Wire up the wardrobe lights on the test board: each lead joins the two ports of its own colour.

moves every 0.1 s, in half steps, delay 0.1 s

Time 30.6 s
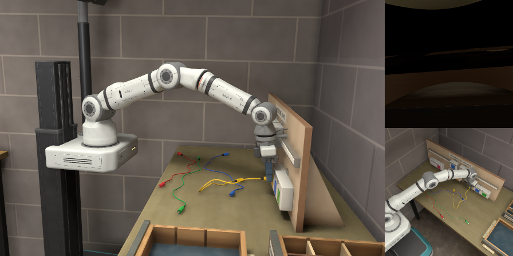C512 R568610532513599501489502401012e483524574

R509508497500500500500
hold
R514508497500500500514
R550510493497500491500
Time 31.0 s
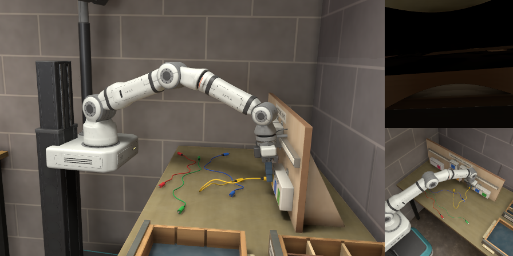C512 R568610532513599501489503401012e483524574

R603510486493500481500
R634510483490500475500
R513514492499500502500
R512516489499500497490
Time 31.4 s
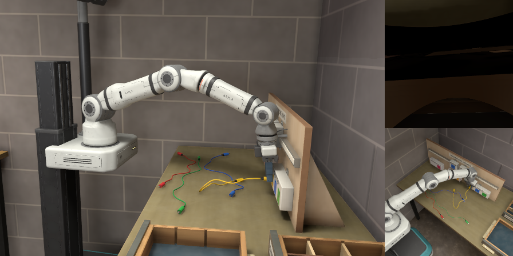C512 R568610533511599502490503401022e484527574

hold
hold
hold
R513512499
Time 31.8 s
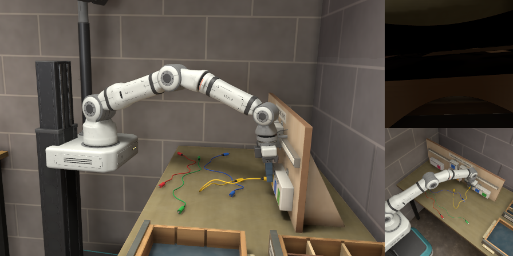C512 R568610532511599502489503401015e484526574

R511512498
R510510499499500497511
R504500501499498497500
R495482504499496494512
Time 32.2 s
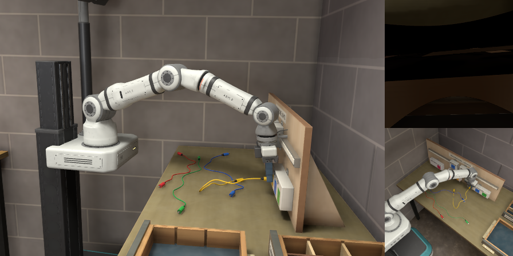C512 R568610532511599502489503401015e484526574

R481466518498488492500
R460456536497480486500
R447472563497472483500
R443498582498466482500
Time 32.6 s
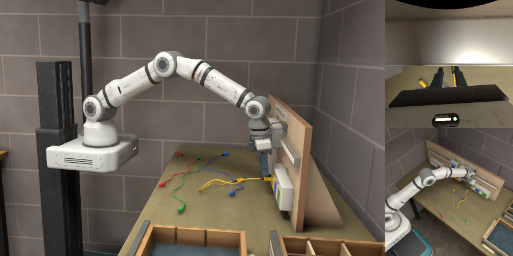C512 R563604537518598502500502400027e479514576

R444520592499460480500
R447528595502458479503
R452522583503462481500
R460510567504466483500
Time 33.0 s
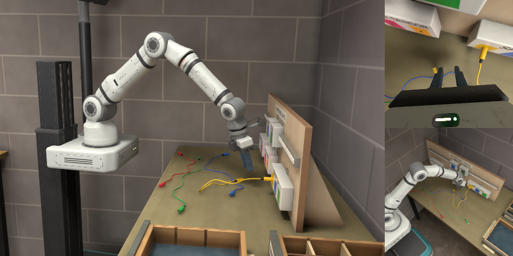C512 R552608554530595509526500404030e469496583

R471502543503468485500
R481500521503470488500
R490512508504478491500
R496526502503486495500
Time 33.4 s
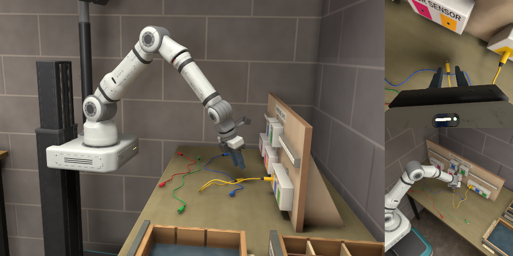C512 R546608562537591518546499411030e464491585

R500528500502494497500
hold
hold
hold
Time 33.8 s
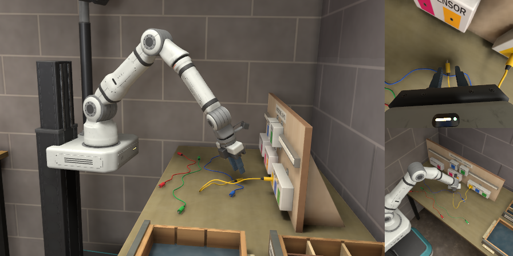C512 R546612562538590521549499413030e466494583

R499500502
R502504501500500500492
R508520506
R513538509500500500490
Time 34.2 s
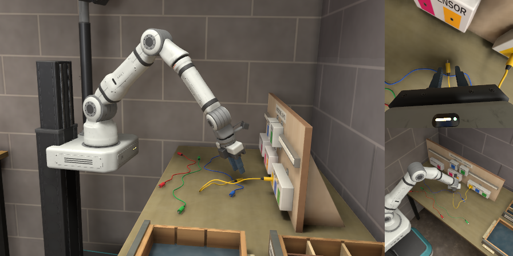C512 R546613562538590521549499413030e466494583

R513552509
R508550503
R502542501
R500528500
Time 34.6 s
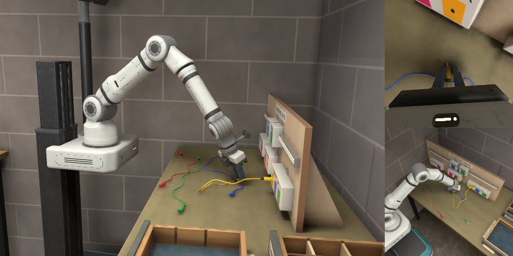C512 R548622564538590521549499413020e471499582

R500518500
hold
hold
R503516499499512502500
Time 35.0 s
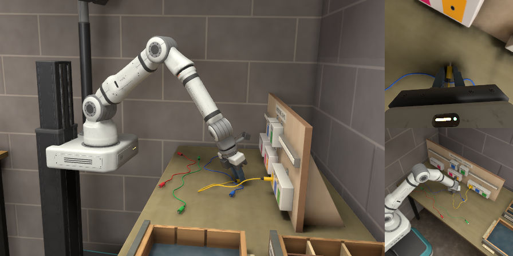C512 R548623564539590521549499413020e471501581

R505512496499524502500
R505516496499526502500
R507518497499520502500
hold
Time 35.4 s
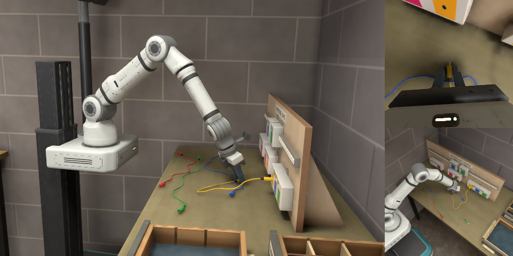C512 R548623563540590516538500407020e471500582

R508518498
R508518498498502499500
hold
hold
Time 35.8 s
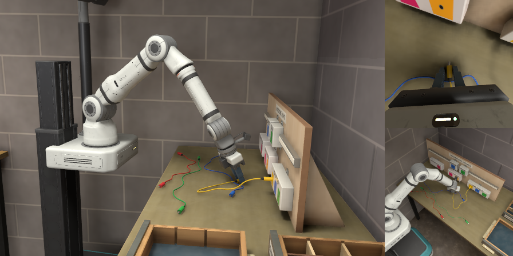C512 R548623563540590515535500406021e471500582

hold
R508516498498502499479
hold
hold
hold
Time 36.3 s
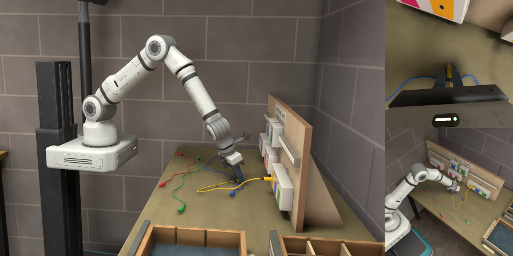C512 R548623563540590515535500406013e471499582

hold
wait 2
R509492497498506499500
R511466498498512499500
R514438512498520499500
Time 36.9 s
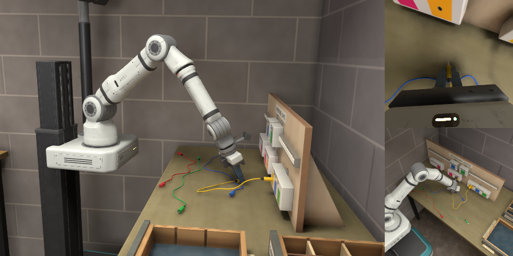C512 R549622563541590514532500405012e471499583

R513422523498526499500
R521440530501528498500
R528466533501528498500
R533478534501528498500
